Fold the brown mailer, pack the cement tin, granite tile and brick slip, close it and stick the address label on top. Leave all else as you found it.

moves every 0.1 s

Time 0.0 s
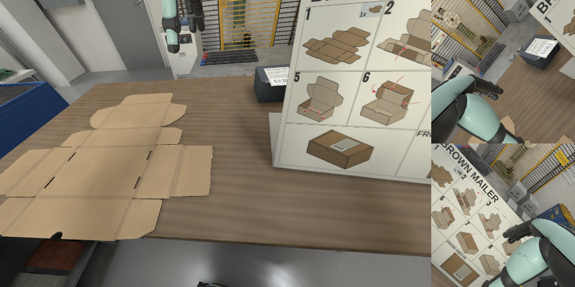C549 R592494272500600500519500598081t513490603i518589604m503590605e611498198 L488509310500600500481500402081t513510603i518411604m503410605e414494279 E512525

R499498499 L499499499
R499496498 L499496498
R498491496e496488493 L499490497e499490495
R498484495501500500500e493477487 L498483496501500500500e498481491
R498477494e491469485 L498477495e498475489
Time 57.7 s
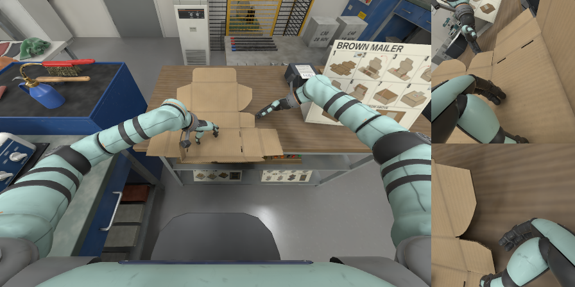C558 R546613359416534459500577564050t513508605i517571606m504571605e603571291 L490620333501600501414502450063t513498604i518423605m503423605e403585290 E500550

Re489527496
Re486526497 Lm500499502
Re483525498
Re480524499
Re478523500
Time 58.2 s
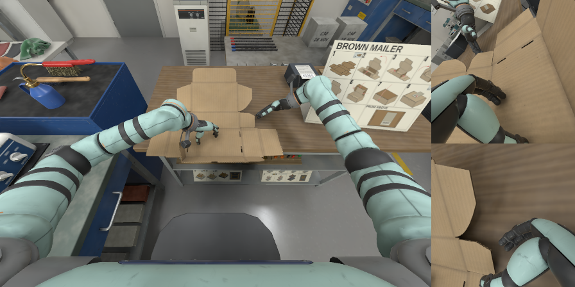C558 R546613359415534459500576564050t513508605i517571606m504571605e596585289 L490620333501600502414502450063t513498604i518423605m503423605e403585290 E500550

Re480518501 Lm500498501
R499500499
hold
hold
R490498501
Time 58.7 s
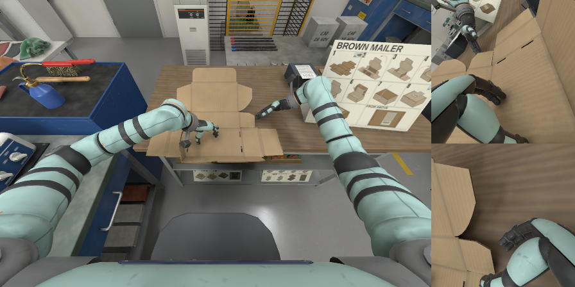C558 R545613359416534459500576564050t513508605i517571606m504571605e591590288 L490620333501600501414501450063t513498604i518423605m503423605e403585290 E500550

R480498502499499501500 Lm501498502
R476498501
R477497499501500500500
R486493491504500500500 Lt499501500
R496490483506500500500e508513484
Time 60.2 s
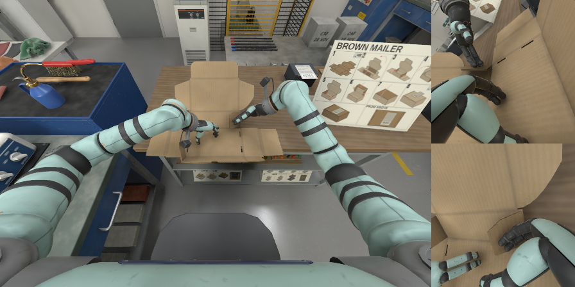C558 R516606345416534458499576565049t513508605i518569605m504570605e588597284 L490620333501600501414501450063t512498605i518423605m503423605e404585290 E500550

R483508506499500500500 Lt500501500
Ri500501500m500501500
Ri500502500
R504498499501500500500
R520490494503500500500
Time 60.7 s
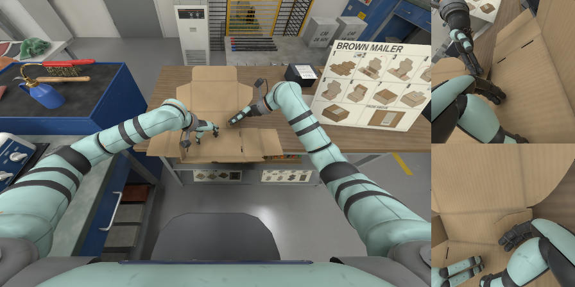C558 R515607345416534458499576565050t513508605i518571605m504570605e585597285 L490620333501600501414501450063t513498605i518423605m504423605e404585290 E500550

R537484489504500500500m500502500
R548488492504500500500e529496484 Lt500501500
R549495499504500500500t500497500i500503500m500503500e522498485
R533500502505500499500t500496500m500503500
R515503503507500498500i500503500
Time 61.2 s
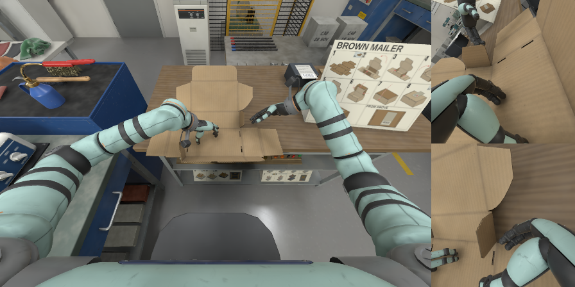C558 R536604344416539463500570572055t513505605i518573605m504574605e598596277 L489620333501600501414501450063t512499605i518423605m503423605e403585290 E500550

R504504504508500498500t500494500i499506500m500505500
R499503504509500497500t500496500i499503500m500503500
R498503503509501497500t500492500i500507500m500508500
R498504503509501497500t500496500i500503500m500504500
R498504504509501497500t500493499i500508500m500508500
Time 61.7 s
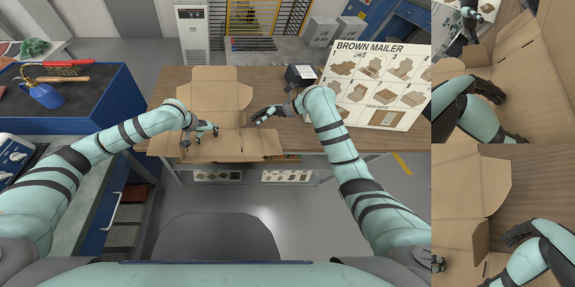C558 R536607346418549471504556583071t513497605i518581606m503581605e596600275 L490620333501600501414501450063t512498605i518423605m504423605e404585290 E500550

R497503503509501498500t500496500i500504500m500504500 Lm500497501
R498503503509501498500t500492498i500508498m500508499
R498503503508501497500t500493498i500506498m500507499
R499502502505501498500 Lt501501500
hold
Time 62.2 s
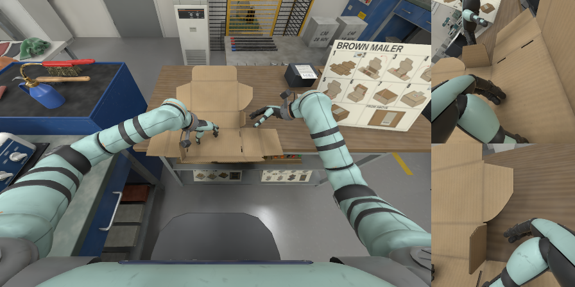C558 R536609348419556479508544589081t513488603i518591604m503591605e594603272 L490620333501600501414501450063t513498605i518423605m504423605e404585290 E500550

Lm500497502
hold
Lt501502499
hold
R499499500
Lt500500501
R500500500 Lt499499501
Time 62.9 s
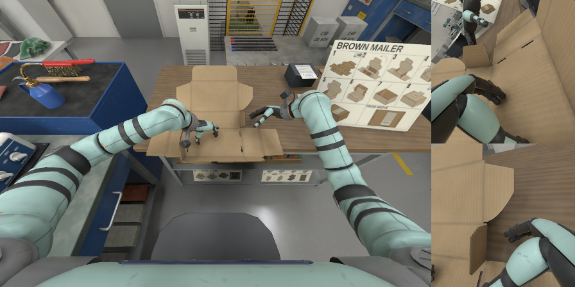C558 R536609348419555479508544589081t512487602i518591603m503591604e594604272 L490620333501600502413502450065t513500604i518423605m504423605e404585290 E500550

hold
R500499500
Lt499498500m500496501
R498500502496500500500
R494502506490500500500e494493515
R492504509487500500500 Lm500497501
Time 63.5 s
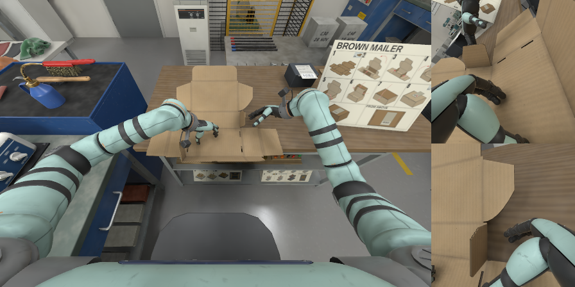C558 R534610349419554475508551586081t512487602i518591603m503591604e593602275 L490620333501600502414502450064t513499605i518423605m503422605e404585290 E500550

R491504509486500500500
R484503507489500500500
R470501503 Lt499498500
R470499498503500499500
R483498494512500499500 Lt499497500
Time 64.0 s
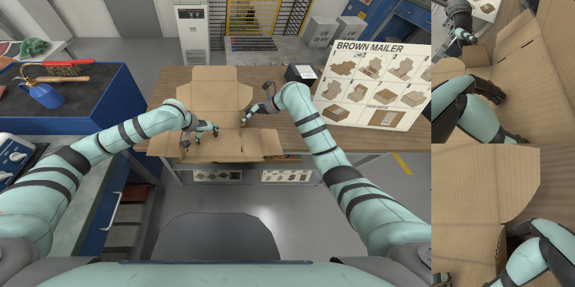C558 R523611351420550468508562578081t512487602i518591603m503591604e587599282 L490620333501600501414501450064t513499604i518423605m503422605e404585290 E500550

R495498491518500500500e496520479
R499499490519500501500
R500500491519500501500 Lm500498502
R499501491519500500500 Lt499497500
R499501491519500500500
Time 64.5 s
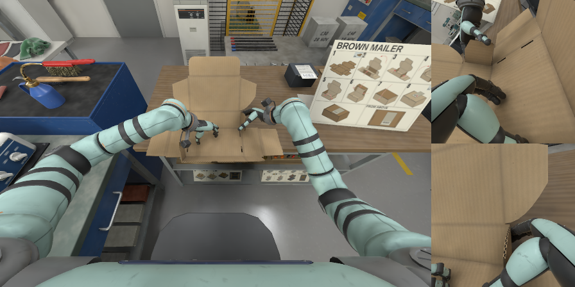C558 R522612347420558488508531595081t512487602i517592603m503591604e585610269 L490620333501600501414502450063t513498604i518423605m503422605e404585290 E500550

R500501491519499501500
R500502491519499501500i501498501
R499503491519500500500
R499503491519500500500i501497501e489514470
R499504492519500500500i501496501
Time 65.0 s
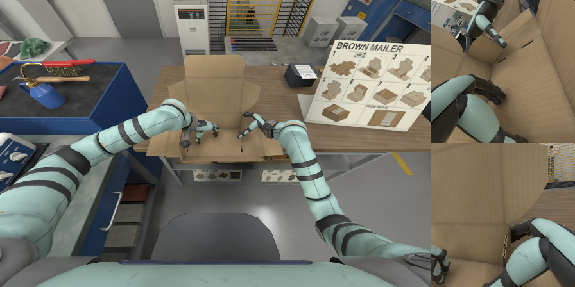C558 R522613344419558509507494600081t512487602i518592603m503591604e582618253 L490620333501600502413502450062t512498604i518423605m503423605e404585290 E500550

R499505492519500500500 Lt500499500
R499504492519500501500
R500503494514500501500
R500501497507500500500
hold
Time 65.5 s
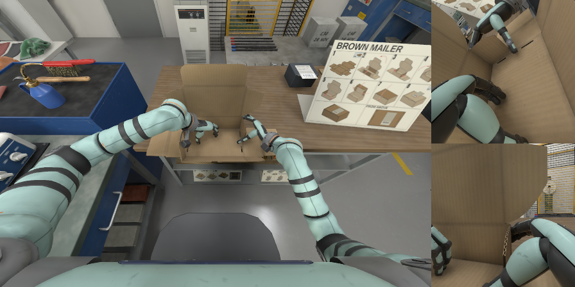C558 R522615341419553525508467594081t512487602i518590603m503591604e581621242 L490620334501600502413502450062t512498604i518423605m503423605e404585290 E500550

Lt500500501
hold
R500499501
R500500504i500499501
R500502504 Lt500501500m500497501
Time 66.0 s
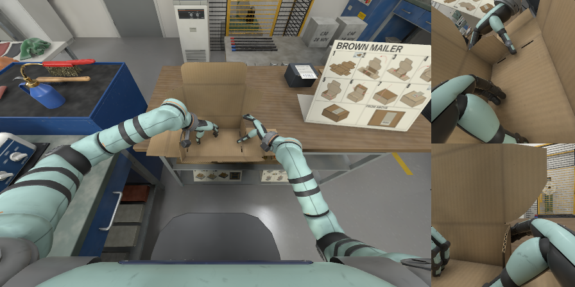C558 R522615342419553525508467594081t512487602i518592603m503591604e581621243 L490620334501600501414501450062t512498605i518423605m503423605e404585290 E500550

R500506502 Lt500499500i500503500m500501500
R500508500 Lt501492500i500507501m500504500
R500509500 Lt501485500i500511501m500506500
R498509500i500498500 Lt501486500i500508500m500505500
Rt492499499 L498506499t501492500i500505500m500503500
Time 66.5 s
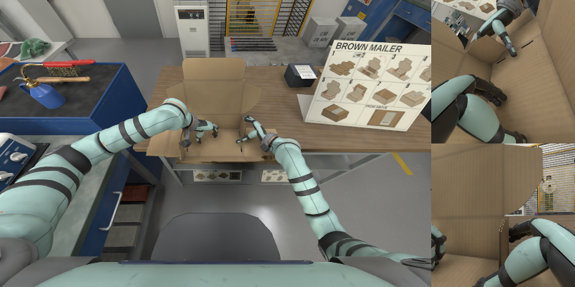C558 R522618343419553524507468594081t522489603i518591603m503591604e582620244 L489620334500600501414501450055t512494605i517427606m503427605e403585291 E500550

Rt489499499 Lt501495500i500502500m500499500
Rt487498498 Lt501498500i500501500
Rt486498498 Lt501500500i501500500m500498500
R497500500 Lt501502500i500499500
R498495500t485498499i501499501
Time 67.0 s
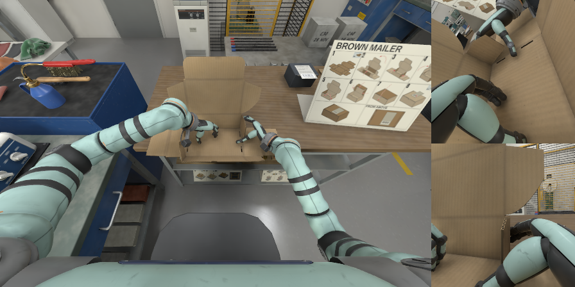C558 R522618343419553524507469595081t520488602i517591603m503591604e582620244 L490620334500600500413500450055t512493605i518426605m503426605e404585291 E500550

R498493498t483498498 Lt501503500m500498501
R499494494 Li500498500
R499500493t486499498
R499508496t487498497i503498501 Lt500503500
R499511498 Lm500497500
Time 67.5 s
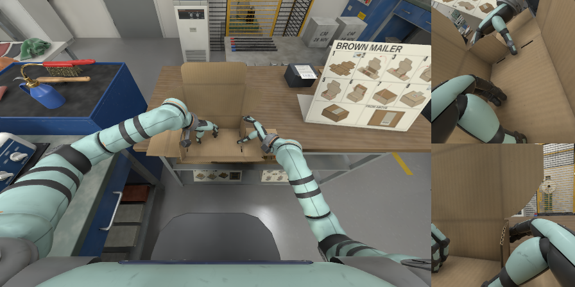C558 R523617341419553525508468594081t515491604i518592603m503591604e581621243 L489620334500600501413500450055t512493605i517426605m503426605e404585291 E500550

Rt487495496 Lt500504500
R496508499t485493495i501497501
Rt484492495i500497501
R496507499502500499500t486490494
Rt487489494
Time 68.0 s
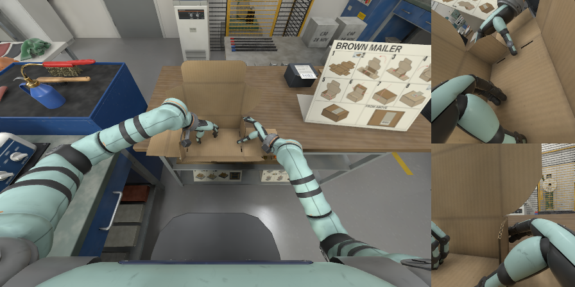C558 R523618341418553523507469595081t517493604i519592603m503591604e582620243 L490620334500600500413500450056t512494605i517426605m504424605e404585291 E500550

Rt488487493
R495506499t489486493i499497501
Rt486486492
Rt491485492
Rt487486491
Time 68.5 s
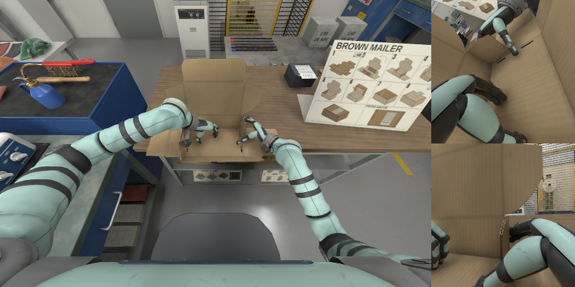C558 R522618341418552524508469595081t520488603i517592603m503591604e582620243 L490620334500600500413500450056t512494605i517426605m504424605e404585291 E500550

R497501498t487485491
R498495498t487487492i500496502
R498494497t489490493i501495502
R498496495t492495496
R498501495t498499499e497501495
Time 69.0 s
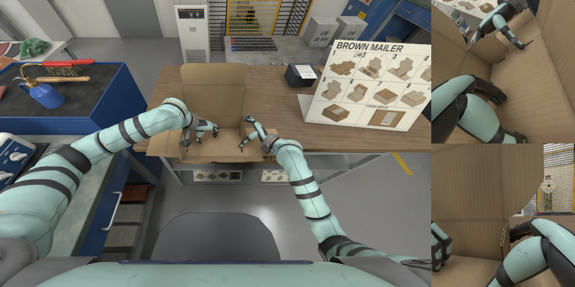C558 R522616340419553525508468594081t512477596i516590604m503591604e581621241 L490620333500600500413500450056t512494605i518426605m504424605e404585290 E500550

R497508497t496501499i503497501
R497510498t499502500i504498501
Rt493504500
Rt491504501
Rt490507500
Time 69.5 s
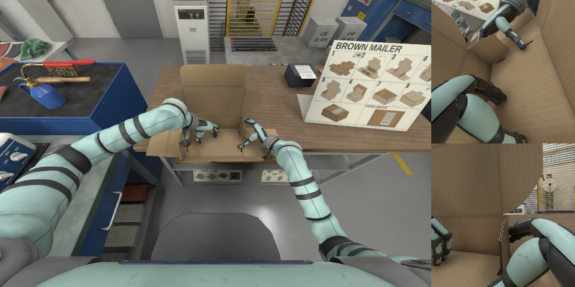C558 R523618340418553524507469595081t521478597i519593603m503591604e581621241 L489620334500600501413500450056t512494605i517426605m504424605e404585291 E500550

Rt491508502i499492503m500497501
Rt493521507i498482504m500491501 L498492498
Rt494524508i498479505m500490501 L498470497
Rt493523506i499481504m500491501 L499451496t501503499i500498500
Rt493521503i500482503m500492501 L499446494i500498500m500499500e497471513
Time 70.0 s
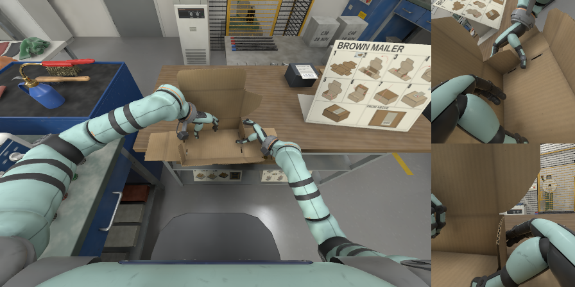C558 R522619339419553524507468594064t520503604i517580607m503580606e581621240 L489605332500600500414500450062t513498605i517423605m504423605e403578293 E500550

Ri500484502m500493500 L490456493501497498500
Rt494504501i500490500m500493499 L476472494504492495500
Rt495502501i500488498m500493499 L465484494506489492500t500501500i500499500m500499500
Rt495497501i500490498m500496499 L460491494507487491500t500500501i500501500m500500501
Rt495497500i500494499 L458493493508486491500t500502500i500499500m500499500
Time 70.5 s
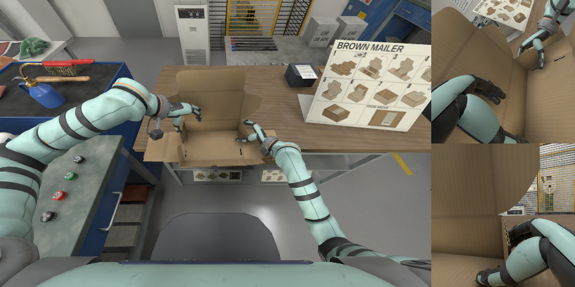C558 R522619339419553525507467594049t519510606i518572606m504571605e581621240 L474594329511599512425516436065t513499605i517423605m504422605e388572284 E500550

Rt495495499i500497499m500499500 L458494494508486491500t500501500
Rt495494499i500498500 L462495494505488490500t500502500i500497500m500498500e471504454
Rt495493499m500501500 L468497494502490489500t500501500i500499500m500499500
Rt494493500 L474500496499492488500t500503500i500496500m500496500
Ri500498500 L480503497495494486500t500501500i500499500m500499500
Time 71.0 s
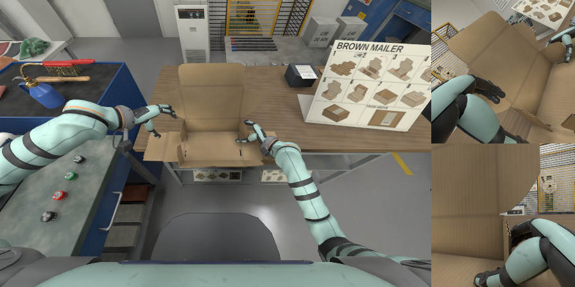C558 R522619340419553524507467594053t520506605i517572606m504571605e581621240 L456592327529594520444533424071t513502604i518418606m503419605e373573260 E500550

Rt493494500 L484504497493495484500t500504500i500496500m500496500
Rt493494499i500499500 L485504497493496484500t500502500i500498500m500499500
L485504497493496484500t500505500i500496500m500495500
L485504497493496484500t500502500i500498500m500499500
Rt493494499 L485504496492496484500t500504499i500496499m500495500
